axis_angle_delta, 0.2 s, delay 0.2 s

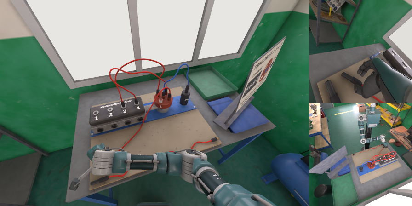R 320 266 52, -1 5 -100, 67 74 2, 31, tips 15 24 124, 24 70 125, 6 70 125, -10 41 66, -22 39 59. Base. Camera 132 -1 681, 67 0 -74, -1 -100 0

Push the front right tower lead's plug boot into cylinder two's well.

position: 0.1 -0.3 -1.8; rotation: -0.99 -0.10 -0.06 0.1; thumb: 0.0 0.0 0.0; index: 0.0 0.0 0.0; ring: 0.0 0.0 0.0; little: 0.0 0.0 0.0
base: 0.0 0.0 0.0
